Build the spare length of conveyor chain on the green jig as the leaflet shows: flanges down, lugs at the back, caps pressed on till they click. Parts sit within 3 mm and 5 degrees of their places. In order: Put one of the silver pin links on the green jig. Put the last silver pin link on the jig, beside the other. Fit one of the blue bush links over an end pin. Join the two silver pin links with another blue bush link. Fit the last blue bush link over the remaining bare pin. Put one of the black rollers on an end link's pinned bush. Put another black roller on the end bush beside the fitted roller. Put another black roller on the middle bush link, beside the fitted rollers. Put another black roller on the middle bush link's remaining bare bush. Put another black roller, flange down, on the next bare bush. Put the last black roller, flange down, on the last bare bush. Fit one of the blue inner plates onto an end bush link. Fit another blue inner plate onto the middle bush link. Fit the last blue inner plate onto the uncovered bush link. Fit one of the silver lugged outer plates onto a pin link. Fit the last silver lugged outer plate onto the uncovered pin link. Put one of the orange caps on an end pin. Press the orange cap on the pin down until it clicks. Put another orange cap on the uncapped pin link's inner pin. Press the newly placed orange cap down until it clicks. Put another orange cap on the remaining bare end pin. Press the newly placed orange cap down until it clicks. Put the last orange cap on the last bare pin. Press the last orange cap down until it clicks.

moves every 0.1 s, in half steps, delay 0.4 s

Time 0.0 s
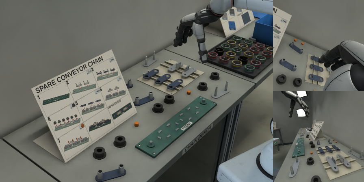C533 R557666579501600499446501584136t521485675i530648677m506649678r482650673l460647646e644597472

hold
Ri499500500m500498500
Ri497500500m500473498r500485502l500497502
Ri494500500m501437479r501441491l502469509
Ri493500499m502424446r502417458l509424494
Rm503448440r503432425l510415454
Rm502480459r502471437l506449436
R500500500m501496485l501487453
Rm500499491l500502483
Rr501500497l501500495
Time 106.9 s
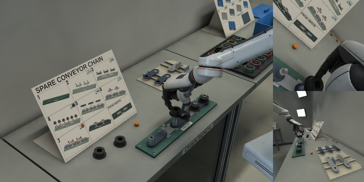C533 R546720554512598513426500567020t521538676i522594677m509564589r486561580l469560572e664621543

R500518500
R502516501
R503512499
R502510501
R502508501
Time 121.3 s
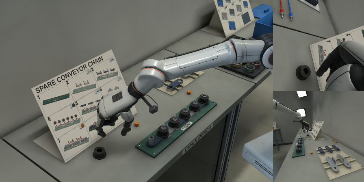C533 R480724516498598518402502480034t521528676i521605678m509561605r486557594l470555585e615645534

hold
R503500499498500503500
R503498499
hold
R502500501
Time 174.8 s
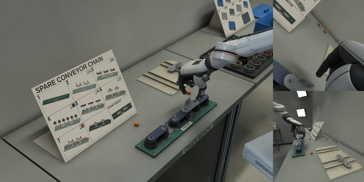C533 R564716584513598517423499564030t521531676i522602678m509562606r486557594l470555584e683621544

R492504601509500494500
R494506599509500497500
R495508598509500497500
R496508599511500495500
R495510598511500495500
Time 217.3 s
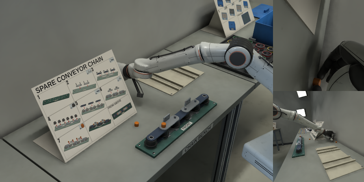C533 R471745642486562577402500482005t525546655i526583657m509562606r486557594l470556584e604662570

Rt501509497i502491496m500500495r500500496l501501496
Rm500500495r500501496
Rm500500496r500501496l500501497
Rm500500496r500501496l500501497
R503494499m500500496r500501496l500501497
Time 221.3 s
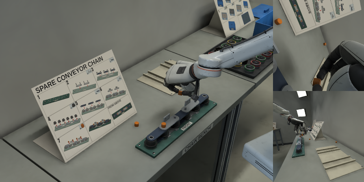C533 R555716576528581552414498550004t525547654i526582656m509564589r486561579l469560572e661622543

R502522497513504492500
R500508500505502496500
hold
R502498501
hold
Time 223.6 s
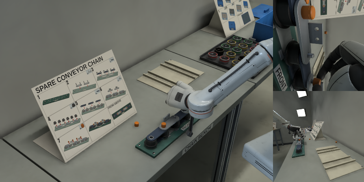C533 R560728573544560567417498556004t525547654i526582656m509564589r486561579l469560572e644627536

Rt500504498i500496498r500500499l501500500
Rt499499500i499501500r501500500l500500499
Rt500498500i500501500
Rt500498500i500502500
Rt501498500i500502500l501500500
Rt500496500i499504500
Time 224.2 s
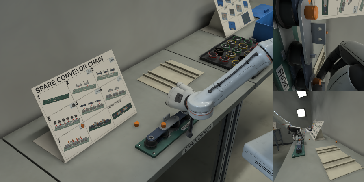C533 R559729573544560567417498556005t525547654i526582656m509564589r486561579l469560572e643627536

hold
Rt500499500i500504500m500498507r500498505l501498505
Rt500502500m500499508r499498505
R502498501499500497500i500502500m500500508r500496506l501497508
R503492502m499500508r500498507l500499505
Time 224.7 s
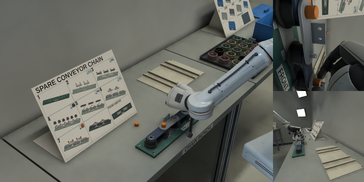C533 R560729573544560567417498556012t525542654i525587656m509564589r486561579l469560572e643627536

R505488503498500499500t500503500i500497500m499499509r500499509l501499507
R503490502498500499500t499505500i500495500
R502494501i500495500m500500503
Rt500503500i501495500
Rt500497500i500495500
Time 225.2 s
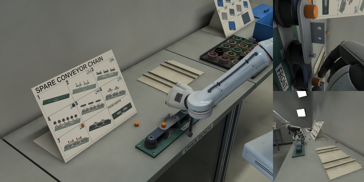C533 R560728573545560567417499556010t525544654i525589657m509562603r486557591l469556582e644627536

Ri500495500
Rt500502499i500498498r500500499
R502502501t501508497i501494496m500500496r500500496l500500497
R502506501t502512496i502491495m500499495l501500496
R503510499t501507498i501494498m500500495r500500496
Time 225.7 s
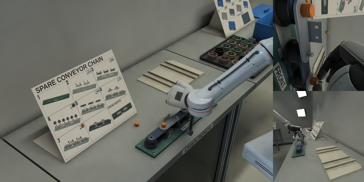C533 R560727573545560566417500556005t524546654i525582657m509562605r486557594l470556584e644627537

R503512499t502508497i501493497m500500495r500500496l501501496
R503514499t503509497i502491496m500500496r500500496
Rt504511496i502489495m500500496r500501496l500501497
Rt504512495i502488494m500500496r500501496l500501497
R503510502t504510496i502490495
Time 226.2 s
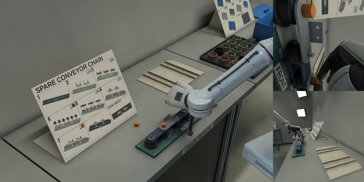C533 R560728573545560566417499556001t522549653i526581656m509562599r486557589l470556580e643627536

Rt502503499i501497499m500500501r500500501l500500501
Rt500499500i500501500m500500503r500499503
Rt501499500i500501500
Rt502498501i500501500
Rt502498501i500502500
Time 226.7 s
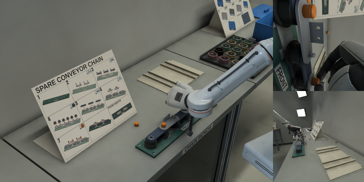C533 R560728573545560566417499556001t521549653i526581656m509562594r487558584l470558576e643627536

R503504502t502497501i500503500
Rt501497500
hold
Rt500500499
Rt502505501i499498501m500500509r499500507l501498507
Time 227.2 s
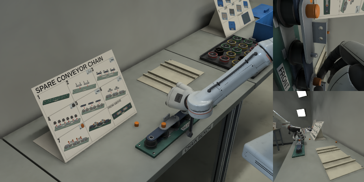C533 R560730573545560566417500556007t521546654i526585656m509562597r487557586l469557578e643627536

Rt503506501i500496500
Rt502505501i500495500
Rt501499500i500495500
Rt502505497i501495497m500500499r500501499l500500499
Rt502512495i502489494m500500496r500500496l500500496
Rt503518492i503485491m500499495r500500496l501501496
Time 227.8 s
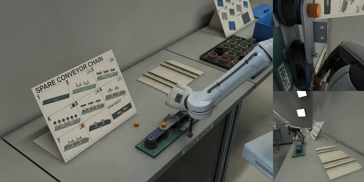C533 R560730573545560566417500556004t523547655i525583657m509561605r486557593l470555584e643627536

Ri503486492m500500495r500500496l501501496
Rt503517493i503485492m500500495r500500496l501501496
R500498500m500500495r500501496
Rm500500496r500501496l500501497
Rm500500496r500501496l500501497
Rm500500496r500501496l500501497
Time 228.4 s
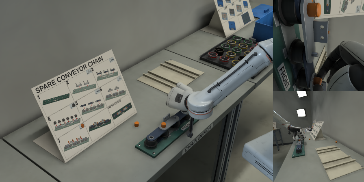C533 R560730573545560566417500556002t524548654i526582656m509561598r486557588l470557579e643627536

R500494500
R500492500m500501497r499502498l500501498
R500492500
Rt502517492m500502498r499502498l500501499
hold
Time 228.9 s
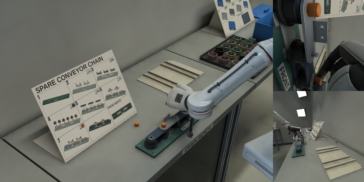C533 R560730573545560566417500556002t524548654i526582656m509561592r486558582l469558574e643627536

hold
R501498498t500509496i501492496
R501500498t500499500i500499500m500499500r500500501
Ri500501500
Rt500499500i500501500
R502500501t500499499i500502499
R502500501t501498499i500502499
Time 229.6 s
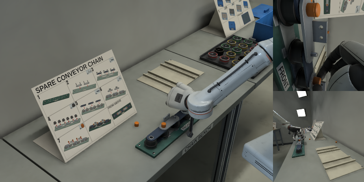C533 R560729573545559567417500556004t524548654i526582656m509563589r485560580l469559572e643627536

Rt500493501i499508499m500499506r500499503l501497503
Rt500494500i499506500m500498510r500499505l500498504
Rt499496501m500498510r500499505l501498508
Rt500499500m499501509r501496505l501499506
Rt500502500r500497505l501500503
Rm500501503r500498504l500500502
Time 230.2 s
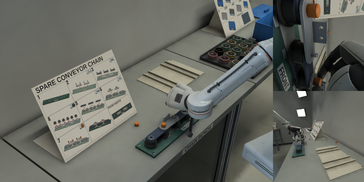C533 R560729573545560566417500556012t525542655i525589656m509562593r486559583l469557574e643627536

Rm500500502r500500503l500500502
R502492501t500498500i500502500r500501502l501499503
R502476501496498502500r500501502
R499462504491496506500r500501502
R496460514483492510500l500500501
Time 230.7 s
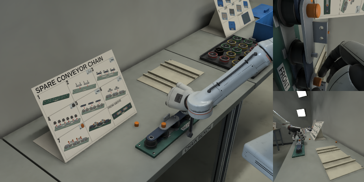C533 R560730573545560566417500556014t524541655i524591656m509561604r486555591l469556582e643627536

R489466524477488513500
R483474529473486515500
R478478533472484517500
R475482537470484516500
R475486537470484516500
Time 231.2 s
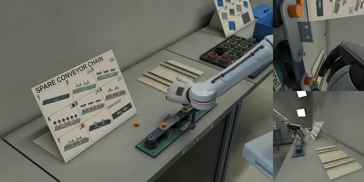C533 R558723575539568563415500552017t524539655i525593656m509561605r486557593l470556585e654623541

R472488539470482516500
R472490539468482515500
R470490540469482513500
R470492540472484513500
R470494540475486512500
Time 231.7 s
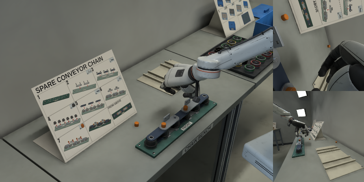C533 R550719583521586546408502539017t524539655i525593656m509561605r486557594l470556585e667621545

R473494540477486509500
R472496539478484507500
R468498541478484507500
R465500544478482507500
R458500551478478504500
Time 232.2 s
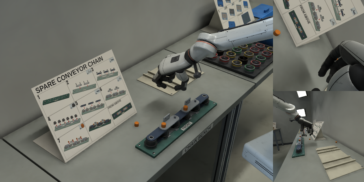C533 R541719592507597523403502524017t524539655i525593656m509561605r486557594l470556585e664621548

R448502559476474503500
R440504564481472504500
R435506567486468503500
R433508568496466502500
R434510566505468503500
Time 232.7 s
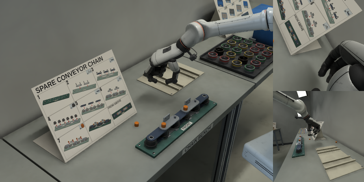C533 R530718604502600504400502505017t524539655i525593656m509561605r486557594l470556585e649626559

R437510561513468506500
R444510554519472508500
R449510548522474510500
R454510544525476512500
R459512540526478515500
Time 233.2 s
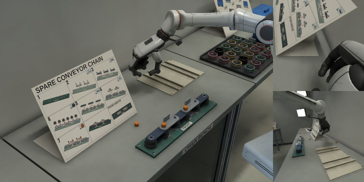C533 R512721622501600500403501475017t524539655i525593656m509561605r486557594l470556585e626644578

R463510538526480515500
R467512535527482518500
R466512533528482519500
R470514530527482518500
R472514532525482520500
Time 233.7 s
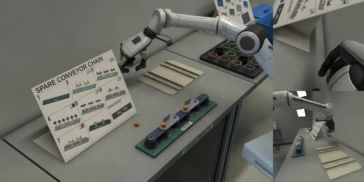C533 R498724636489597520412500452017t524539655i525593656m509561605r486557594l470556585e617655585

R474518531526482522500
R474522528525482524500
R478526526523482523500
R483526522520484521500
R489524517517488518500
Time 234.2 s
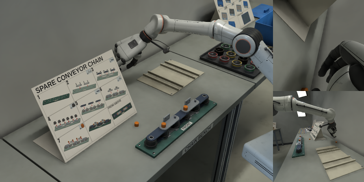C533 R487727646469586539422501438017t524539655i525593656m509561605r486557594l470556585e616658586

R496522509513492513500
R501514503507496507500
R503504499502498504500
hold
hold
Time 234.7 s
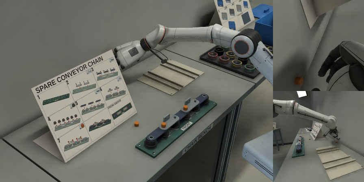C533 R481734653448570549432500427017t524539655i525593656m509561605r486557594l470556585e615660588

hold
hold
hold
R504496498
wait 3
R503510499
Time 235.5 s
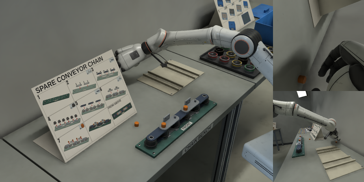C533 R480735653446569549433500426017t524539655i525593656m509561605r486557594l470556585e616660589

R504522501
R504534501
R504534501
R503530499
R503520499
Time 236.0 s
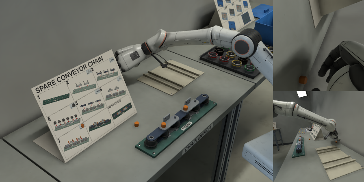C533 R481738653446569549433500426017t524539655i525593656m509561605r486557594l470556585e615660589

R503510499
hold
hold
Rt500504500i500497500
Rt500506500i500495500
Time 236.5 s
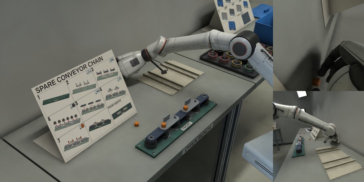C533 R481745653446569549433500426017t524539655i525593656m509561605r486557594l470556585e614663590

hold
Ri500495500
Rt500501500i501495500
Rt500501500i501495500
Rt500503500i501495500
Rt500504500i500495500
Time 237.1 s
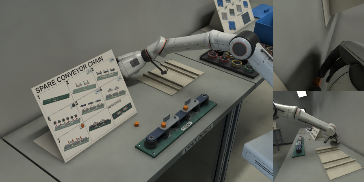C533 R481745653446569549433500426010t524544655i525589657m509561605r486557594l470556585e614663590

Rt500500499i500498500
Rt500502498i500497498m500501499r500501499l501500499
Rt501506497i501494496m500500496r500500496l501500496
Rt501509496i501491495m500500495
Rm500500495r500500496l501501496
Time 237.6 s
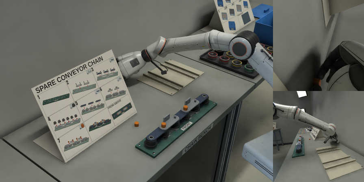C533 R481745653446569549433500426004t524547655i525583657m509561605r486557594l470556585e614663590

Rt501509497i502491496m500500495r500500496l501501496
Rm500500496r500500496
Rm500500496r499501496l500501497
Rm500500496r499501496l500501497
R503494499m500500496r500501496l500501497
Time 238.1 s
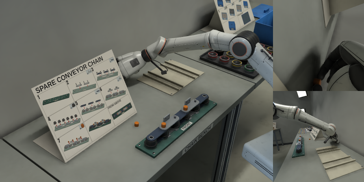C533 R481745653446569549433500426003t524548653i526582656m509562599r486557589l470556580e614663590

R504478498m500501496r500501497l500501497
R505460496498502496500
R515456488491508489500m500502498r499502498l500501498
R525464481481512482500
R532470478476514479500
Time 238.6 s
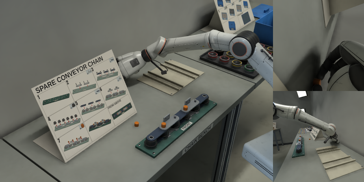C533 R481745653446569549433500426003t524548654i526581656m509562592r486557582l470558575e615662590

R534472477475516476500r500502499
R537472474475518476500
R538474472474518478500
R541476472475516480500
R542476473473518479500
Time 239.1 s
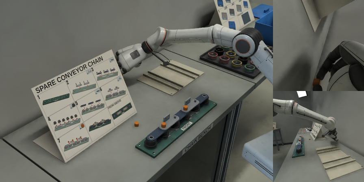C533 R488735648463583541425499434004t524548654i526581656m509564589r486560580l469559572e617657587

R543478471472518481500
R546478471472518484500
R551476467472520484500
R555476465472522484500
R563476460473524487500
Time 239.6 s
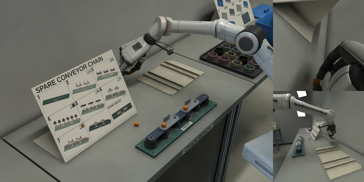C533 R498730641483595526416500446004t524548654i526581656m509564589r486561579l469559572e619654586

R568476456475526490500
R577474450481528492500
R580474445487530494500
R582474442495530497500
R578476444503528499500
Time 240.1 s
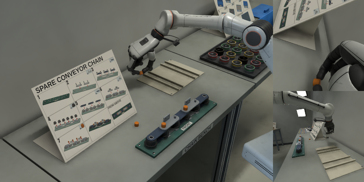C533 R514724630498600503406499466004t524548654i526581656m509564589r486561579l469559572e628643581

R576480445510526499500
R574482444517526500500
R569484448522524496500t503510497i501492497
R562488450525522495500
R555492455527520496500
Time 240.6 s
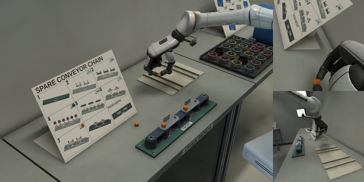C533 R535718615499600498400499493004t524548654i526581656m509564589r486561579l469559572e652626562

R545494462525516495500
R537496467523512494500
R535498470522512493500
R535500470523512494500
R532502471524512492500
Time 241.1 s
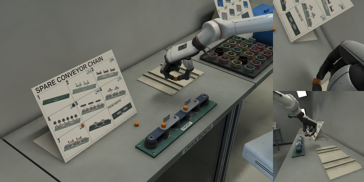C533 R552715603502598519401499516004t525548654i526582657m509564589r486561579l469559572e674621545

R533506469526514491500t500509496
R535510470527514489500
R536516469529514488500
R533522469531516490500
R527530475531516487500
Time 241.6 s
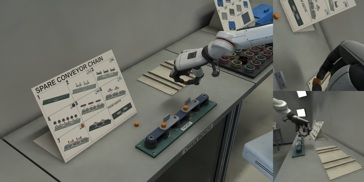C533 R562715595511590541404499529004t525548654i526582657m509564589r486561579l469559572e684621543

R518536481529514486500
R511536488523512487500
R504530493517510490500
R501518498509506494500
hold
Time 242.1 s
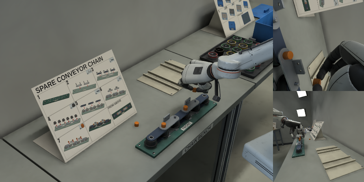C533 R571720589524576560409498540003t524548654i526582657m509564589r486561579l469559572e678621545

R502500501501500498500
hold
hold
R501502498
R501506498501500503500
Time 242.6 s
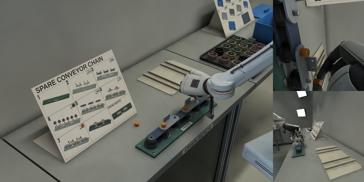C533 R572725588532568566411498546003t524548654i526582657m509564589r486561579l469559572e669621544

R503508499
R502508501501500503500
R502510501
R503510499
R503506499
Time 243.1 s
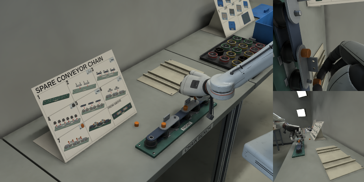C533 R572726588532567567411497546003t524548654i526582657m509564589r486561579l469559572e668621544

R502502501
hold
hold
hold
hold
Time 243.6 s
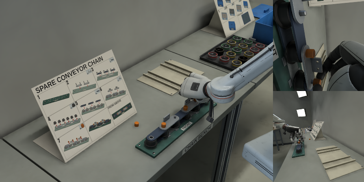C533 R572728587531567567411496546003t524549654i526582657m509564589r486561579l469559572e667621544

R501500503
hold
hold
hold
R501504503503500502500
R501508503507500504500t502508497
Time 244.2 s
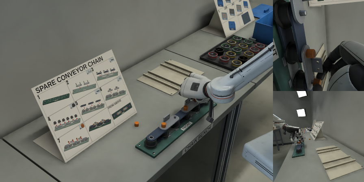C533 R571728588531567567411496546003t524548654i526582657m509564589r486561579l469559572e666621544

R502506501t501503499i501497499
Rt500499500i500501500
Ri500502500
Rt500499500i499502500
Rt500498500i499503500
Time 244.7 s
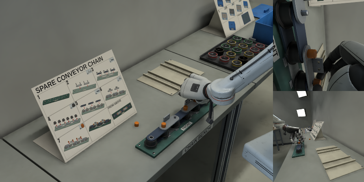C533 R571729588530566569411493545004t524548654i526582657m509564589r486561579l469559572e665621543

Rt500496501i499506500m500499502r500499502l500499502
Rt500496501m500499508r500496505
R502500501t501497500m500497511r500497508l501497507
Rt501501500m500499510r500499505l501499504
R502498501501500498500m500500507r500500503l502497505
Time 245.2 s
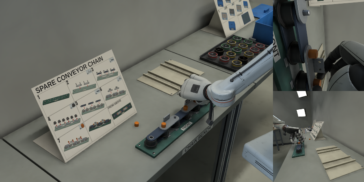C533 R571729588530566569411493545009t524545654i525585657m509564589r486561579l469559572e665621543

R503492502497500493500t500502500m500500503r500500503l501498504
R505488503493500488500m500500503l501498504
R505490503496500492500r500500503
R502496501r500500503l500500502
Rr500500503l500501502
